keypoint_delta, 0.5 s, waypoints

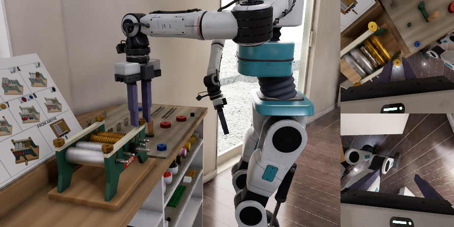R 271 559 1510, 28 94 -19, 10 16 98, 128. L -89 281 849, 0 100 0, 67 0 74, 34. Base. Camera 1175, -1 30 95, 100 2 0

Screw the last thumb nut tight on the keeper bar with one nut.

R500500500 L500500499448499513553500490 B500500500
